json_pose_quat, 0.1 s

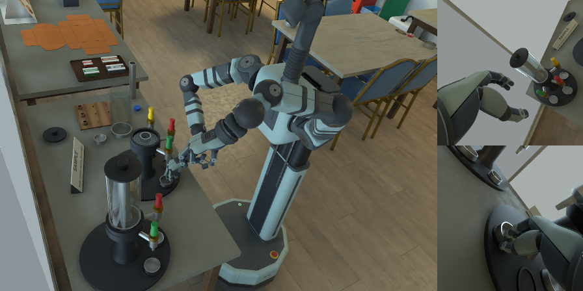R 446 -110 771, 19 1 -98, 98 -1 19, 2, tips 13 31 105, 21 45 106, 6 46 106, -9 36 47. L 571 275 1287, -1 0 -100, -93 37 1, 55, tips 13 -5 104, 20 -73 105, 6 -73 106, -8 -34 55. Base. Camera 929 827 1939, -45 -60 -66, -87 47 16
{"right": {"position": [0.446, -0.110, 0.771], "rotation": [0.062, 0.706, 0.702, 0.072], "gripper": 0.002, "thumb": [0.013, 0.031, 0.105], "index": [0.021, 0.045, 0.106], "middle": [0.006, 0.046, 0.106], "ring": [-0.009, 0.036, 0.047]}, "left": {"position": [0.571, 0.275, 1.287], "rotation": [0.005, 0.562, -0.827, -0.001], "gripper": 0.055, "thumb": [0.013, -0.005, 0.104], "index": [0.020, -0.073, 0.105], "middle": [0.006, -0.073, 0.106], "ring": [-0.008, -0.034, 0.055]}, "base": [0.000, 0.000, 0.000]}

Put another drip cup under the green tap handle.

{"right": {"position": [0.445, -0.110, 0.771], "gripper": 0.007, "thumb": [0.013, 0.027, 0.104], "index": [0.020, 0.050, 0.106], "middle": [0.006, 0.051, 0.105]}, "left": {"gripper": 0.056}}
